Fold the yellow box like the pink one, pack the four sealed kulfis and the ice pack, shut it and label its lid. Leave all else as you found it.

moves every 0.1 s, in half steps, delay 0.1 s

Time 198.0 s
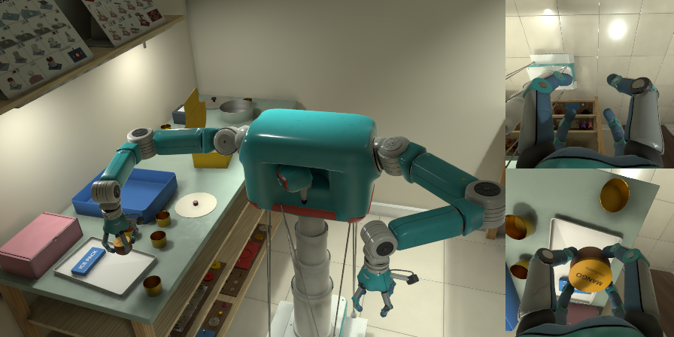C531 R370737523501600500419501442052t500468623i533500623m500534623r467500623e383681595 L556732447500600500541500409068t500541623i541500623m500460623r460500623e626673467

B479500500
B472500500
B466500500
B460500499
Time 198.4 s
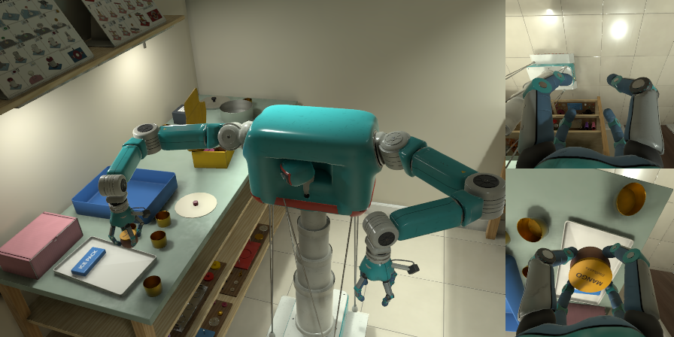C531 R373737533501600500419501442052t500468623i533500623m500534623r467500623e386681603 L560732456500600500541500409068t500541623i541500623m500460623r460500623e629673475

R502496503 B455500499
B450500499
B445500499
B441500499
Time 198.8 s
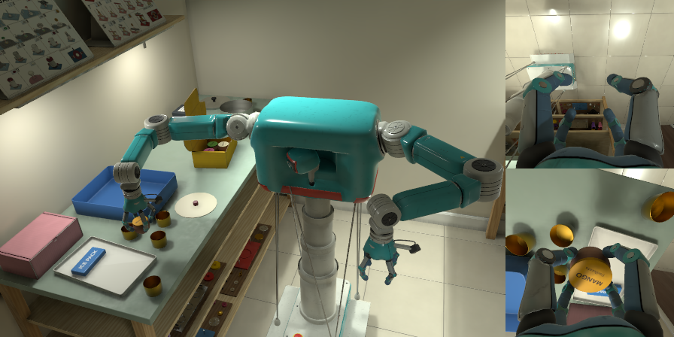C531 R380737552501600500419501442052t500468623i533500623m500534623r467500623e393681621 L567731475500600500541500409068t500541623i541500623m500460623r460500623e636673493

B437500499
B433500498
B431500498
B429500498
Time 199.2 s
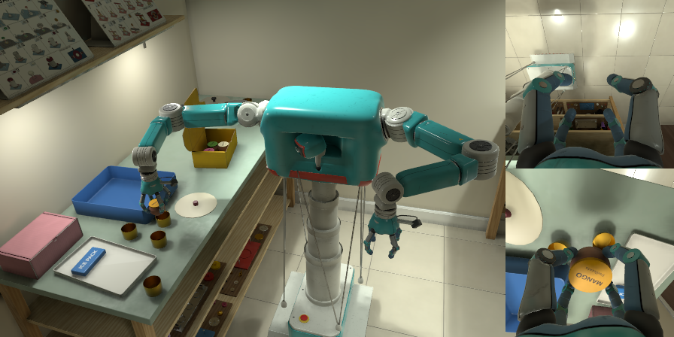C531 R389737578501600500419501442052t500468623i533500623m500534623r467500623e402681646 L576731502500600500541500409068t500541623i541500623m500460623r460500623e645673518

B427500498
Rt500511497i483501495r516501495 B426500498
Ri483501495r516501495 B426500499
Ri484501495r516501495 B426500499
